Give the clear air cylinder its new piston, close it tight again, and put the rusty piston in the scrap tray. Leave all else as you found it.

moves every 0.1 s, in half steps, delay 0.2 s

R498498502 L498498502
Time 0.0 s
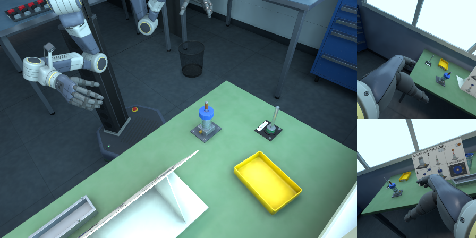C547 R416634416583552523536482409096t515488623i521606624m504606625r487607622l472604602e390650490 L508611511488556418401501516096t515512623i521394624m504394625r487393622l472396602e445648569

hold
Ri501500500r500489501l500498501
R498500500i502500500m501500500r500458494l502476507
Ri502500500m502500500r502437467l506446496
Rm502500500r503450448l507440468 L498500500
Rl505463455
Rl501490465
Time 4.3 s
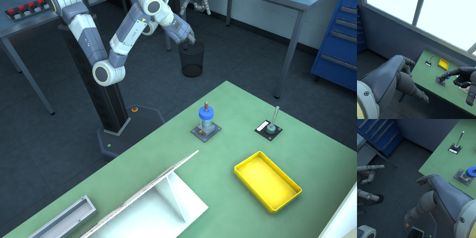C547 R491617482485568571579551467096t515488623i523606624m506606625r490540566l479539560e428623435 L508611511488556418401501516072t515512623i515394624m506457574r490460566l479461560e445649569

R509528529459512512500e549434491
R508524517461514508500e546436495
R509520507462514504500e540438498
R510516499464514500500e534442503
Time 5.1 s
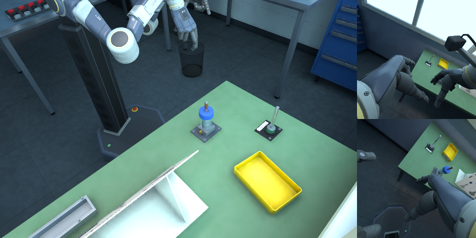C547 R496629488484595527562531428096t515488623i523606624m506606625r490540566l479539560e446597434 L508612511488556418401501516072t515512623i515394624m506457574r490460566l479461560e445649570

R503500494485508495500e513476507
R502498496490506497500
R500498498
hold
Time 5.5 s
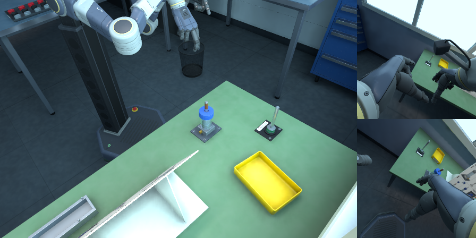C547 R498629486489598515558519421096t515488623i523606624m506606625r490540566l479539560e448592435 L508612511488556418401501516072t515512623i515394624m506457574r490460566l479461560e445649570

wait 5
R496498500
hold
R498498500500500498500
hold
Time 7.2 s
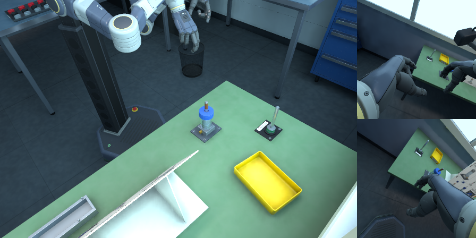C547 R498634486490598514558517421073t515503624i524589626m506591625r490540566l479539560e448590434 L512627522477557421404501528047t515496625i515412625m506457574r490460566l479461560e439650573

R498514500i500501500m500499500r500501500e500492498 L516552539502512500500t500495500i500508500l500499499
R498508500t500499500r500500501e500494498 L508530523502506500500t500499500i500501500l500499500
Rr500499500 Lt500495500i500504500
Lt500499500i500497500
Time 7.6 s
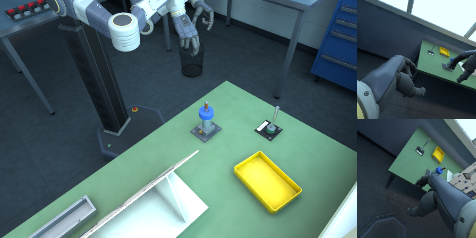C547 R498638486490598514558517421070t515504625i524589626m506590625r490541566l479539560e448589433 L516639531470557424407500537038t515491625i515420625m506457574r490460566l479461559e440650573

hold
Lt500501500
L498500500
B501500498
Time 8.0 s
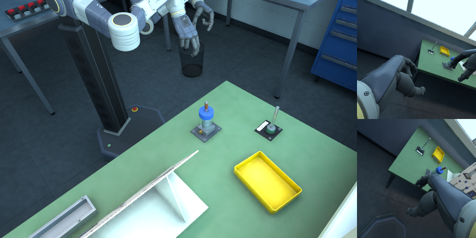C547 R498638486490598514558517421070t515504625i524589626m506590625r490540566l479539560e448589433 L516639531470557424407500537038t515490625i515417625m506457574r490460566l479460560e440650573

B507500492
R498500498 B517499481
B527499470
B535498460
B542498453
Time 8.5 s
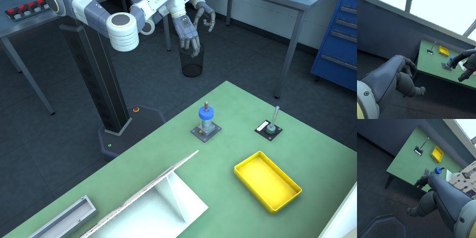C547 R500637480491599514555517418070t515504625i524589626m506590625r490540566l479539560e448589427 L519639525467557425408500540038t515490625i515417625m506457574r490460566l479460560e449650568

B548497447
B551497442
B552496440
B551496441
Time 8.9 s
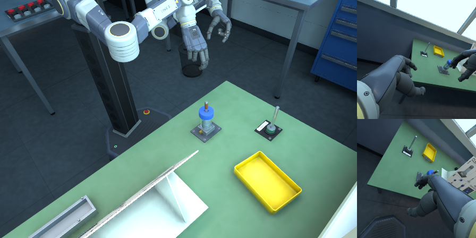C547 R509638455493599516542517411070t515504625i524589626m506590625r490540566l479539560e449589410 L534639496456557431416500554038t515490625i515417625m506457574r490460566l479460560e471650549

B549497444
B545497449
B539498456
B531499465
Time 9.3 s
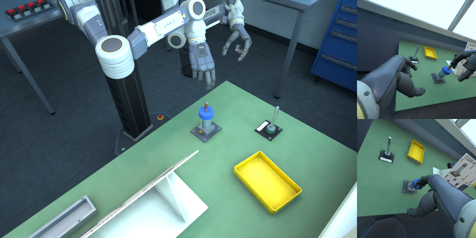C547 R512638424496598517526517405070t515504625i524589626m506590625r490540566l479539560e445589392 L545640460444558440427500568038t515490625i515417625m506457574r490460566l479460560e492650525

B522499474
B513499485
hold
hold
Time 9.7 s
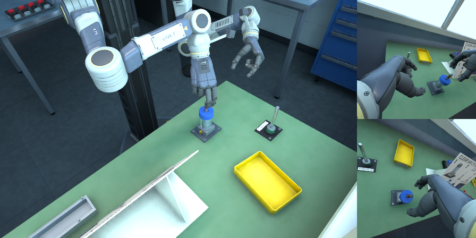C547 R512638407497598517516518403070t515504625i524589626m506590625r490540566l479539560e443589383 L548640440439558446434500575038t515490625i515417625m506457574r490460566l479460560e500650512

hold
hold
hold
hold
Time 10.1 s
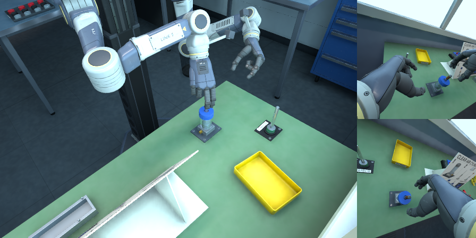C547 R511637408498599517516517403070t515504625i524589626m506590625r490540566l479539560e443589383 L548639440439557446434500575038t515490625i515417625m506457574r490460566l479460560e500650512

hold
hold
hold
hold
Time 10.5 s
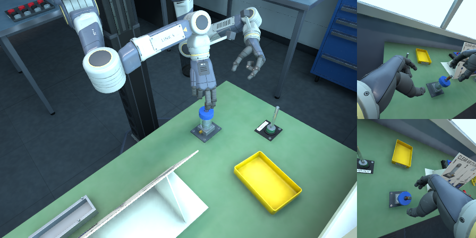C547 R512638407497598517516517403070t515504625i524589626m506590625r490540566l479539560e443589383 L548639439439558446434500575038t515490625i515417625m506457574r490460566l479460560e500650512

R500528504t500504500i500496500m500495500
R501558506
R501574506t500504500i500496500
R498574504t500504500i500499500m500498500r500501500e497530506
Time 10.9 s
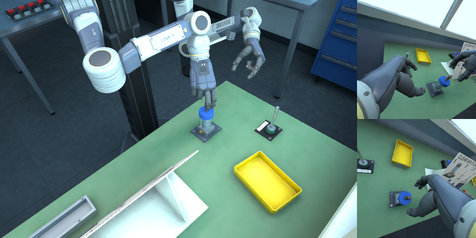C547 R512642408497598517516517403066t515506625i524587626m506587625r490540566l479539560e443592384 L548639440439557446434500575038t515490625i515417625m506457574r490460566l479460560e500650512

R498560502t500511499i499495499m500495499r500501498l500500498
R498538500t500502500i500498500m500498500r500501500l501500500
R498518500t500497500i500501500m500501500
Ri500502500r500500501l500500501
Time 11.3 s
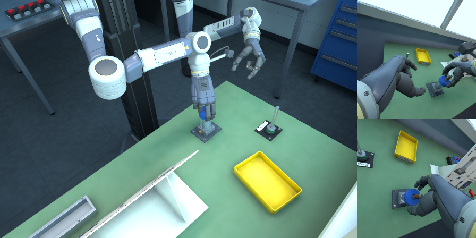C547 R512657408497598517516517403053t515514624i523583625m506582625r490541565l478539559e442598385 L548639439439557446434500575038t515490625i515417625m506457574r490460566l479460560e500650512

hold
hold
Rt500505500i500496500m500496500
Rt500513500i500488500m500488500
R498498502500498500500i500488500m500488500
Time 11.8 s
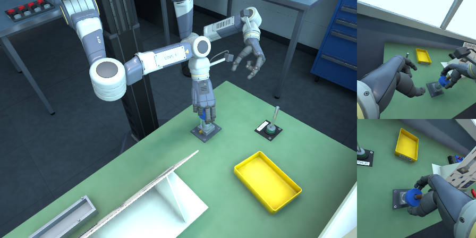C547 R512658408497598517516517403060t515509624i523584625m506584625r490541566l479539560e442598385 L548639439439557446434500575038t515490625i515417625m506457574r490460566l479460560e500650512

Rt499500500i500493500m500496500
R498500502500496500500t500512498i499497499m500496498r500500499l500500499
R498500502500492500500t502525495i499491499m500490497r500500497l501500497
R498498502500488500500t503535491i499486497m500486495
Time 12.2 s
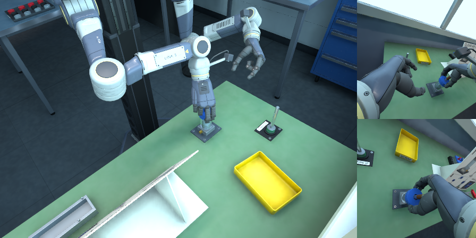C547 R512658408497599517517517403050t515513625i524577626m506578626r490541566l479539560e442598385 L548639439439557446434500575038t515490625i515417625m506457574r490460566l479460560e500650512

R498498502500482500500i499485497r500500497l501501497
R500498500500472500500t502534491i498482497m500482495r500500497l501500498
R500498500500462500500l500500498e479484486
R500498502502448500500r500500497l500500498
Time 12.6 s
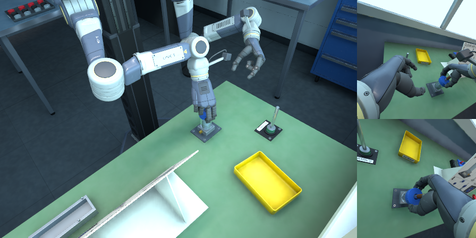C547 R512658408495599516528517406047t516516624i524578625m506578625r490541562l479540556e440598384 L548639440439557446434500575038t515490625i515417625m506457574r490460566l479460560e500650512

R500498502502434500500
R500498504502412500500m500484495r499500497l500501498e452478479
R501500506500396500500
R501500506500396500500e462460482
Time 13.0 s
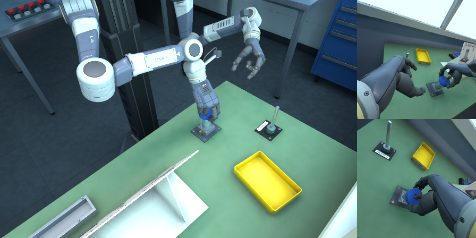C547 R512658408488598513566517427047t516515625i524577626m506577625r491540559l479540554e432593380 L548639439439557446434500575038t515490625i515417625m506457574r490460566l479460560e500650512

R499498506502404500500t501535490r500501498l500501498
R498498504502410500500
R498498504500414500500
R498498504500416500500r500502499e504504502
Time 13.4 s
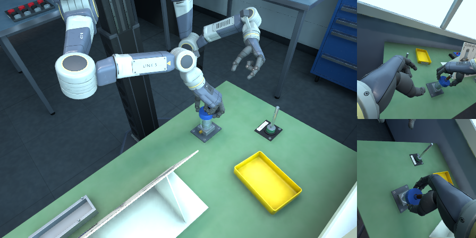C547 R512658409483598501598517493047t515515625i524577626m506577625r490541557l478541552e425587377 L548639439439557446434500575038t515490625i515417625m506457574r490460566l479460560e500650512

R498498504500416502500
R498498504500412500500
R496498504500408500500
R496498504498398500500e556512517
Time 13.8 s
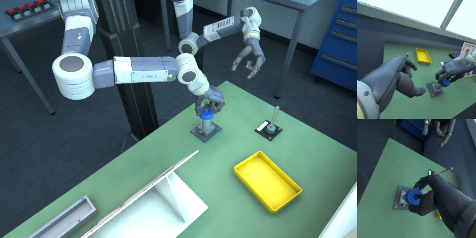C547 R512658409485598491583517553047t515515625i524577626m506577625r490543556l478541551e426591378 L548639439439558446434500575038t515490625i515417625m506457574r490460566l479460560e500650512

R496498504498386502500
R496498504498382502500e579498528
R494498505498382500500e579488530
R494498503498382500500e580482534
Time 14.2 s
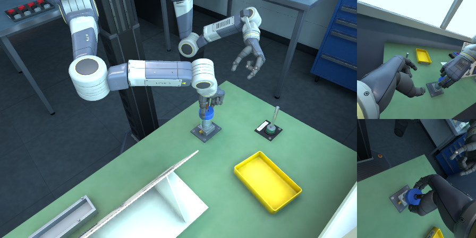C547 R512658409497599483520517597047t516515625i524577626m506577625r490543556l478541551e439592382 L548639439439558446434500575038t515490625i515417625m506457574r490460566l479460560e500650512

R494498503498382502500e576472537
R496498502498382502500
R496498500498390500500e549478531
R496498502498430500500
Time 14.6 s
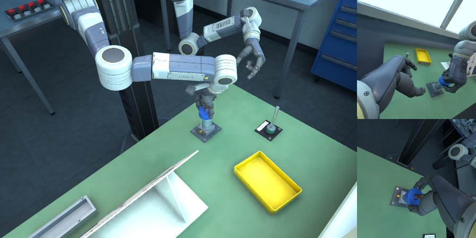C547 R512658409512599487438517576047t516515625i524577626m506577625r490543556l478541551e454588389 L548639439439558446434500575038t515490625i515417625m506457574r490460566l479460560e500650512

hold
hold
hold
R498498502500500500500
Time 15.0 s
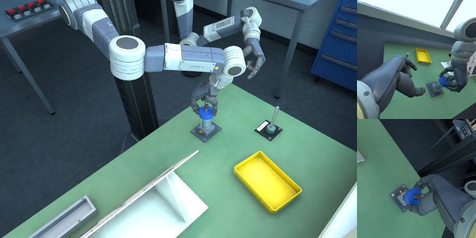C547 R512658408516599493412517545047t517515625i524577626m506577625r490543556l478541551e457586391 L548639439439558446434500575038t515490625i515417625m506457574r490460566l479460560e500649512

hold
hold
hold
Rt499521496i499489498m500490498
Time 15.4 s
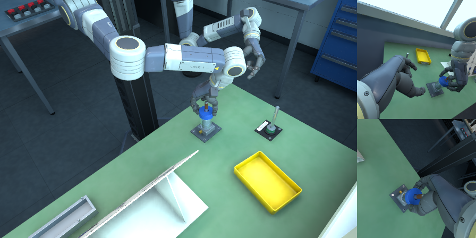C547 R512658408515599494412516545047t516516625i524577626m506577625r490543556l478541551e457586391 L548639439439558446434500575038t515490625i515417625m506457574r490460566l479460560e500649512

R498498504496504500500t500504500i500498500m500498500
R498498504496510500500t500499500i500501500m500501500
R498498504498522498500t500498500i500503500m500502500
R498500504498560498500t500497500i499503500m500503500e476510484
R498500504498596500500t500494500i499505500m500506500r500499501l500499501
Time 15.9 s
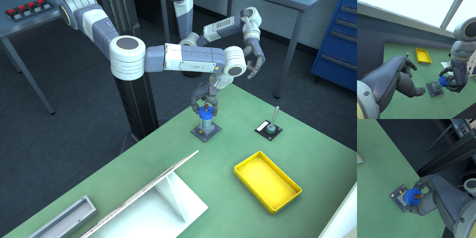C547 R512658409515598491417517552051t517513625i525580626m506579625r490543556l478541551e456586391 L548639440439557446434500575038t515490625i515417625m506457574r490460566l479460560e500649512

R498500502500614502500t499495500i499504500m500504500r500499502l501498503e447518469
R500498500500616500500t499498500i500502500r500498506l501498505
R500498500500616500500t499501500r500499504e430512467
R502500500500616500500t499502500
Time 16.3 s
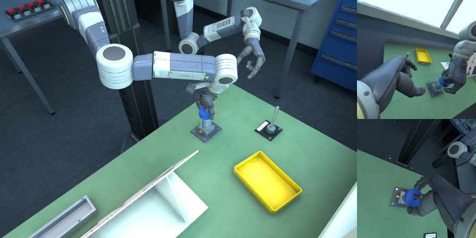C547 R512658409503598483479518596061t516508625i524584626m506584625r490541559l479539554e445590385 L548639439439557446434500575038t515490625i515417625m506457574r490460566l479460560e500649512

R502500500500614498500r500500502l500500503e429496473
R502498500498610498500
R500498498500602500500r500500502l500500503
R500500498500592498500r500500502e467472487
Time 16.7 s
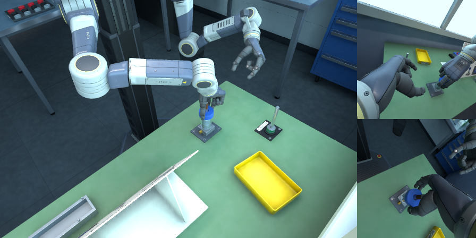C547 R513658409489598486560518578059t515509625i524584626m506584625r490541562l479539558e431589379 L548639439439557446434500575038t515490625i515417625m506457574r490460566l479460560e500649512

R500500498500586498500r500500502
R498500500500584500500r500500502e488498497
R498498500500584500500e490522501
R500498498500586500500
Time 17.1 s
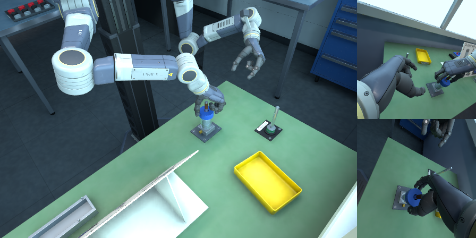C547 R512658409483598496596518523059t515509625i524584626m506584625r490541565l478539559e425585377 L548639439439557446434500575038t515490625i515417625m506457574r490460566l479460560e500650512

R498500498500590500500
R498500498500594500500
R498498498500602500500e542520514
R498498498498610500500
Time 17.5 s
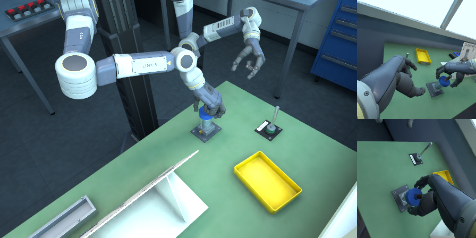C547 R512658408484598508589518458059t515509625i524584626m506584625r490541565l478539559e428589378 L548639439439558446434500575038t515490625i515417625m506457574r490460566l479460560e500649512

R496500498498616500500e567528529
R494500501500612500500
R494500503500572502500e545516524
R496500502498528502500
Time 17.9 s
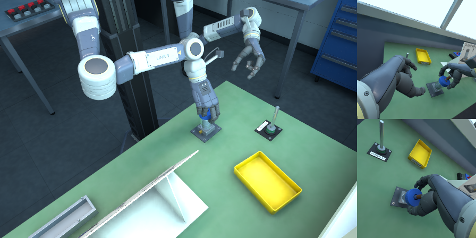C547 R512658408496598517528517406059t515509625i524584626m506584625r490541565l479539559e440595384 L548639439439558446434500575038t515490625i515417625m506457574r490460566l479460560e500649512

hold
R496500500500500502500
hold
Rt500502500i500498500m500497500
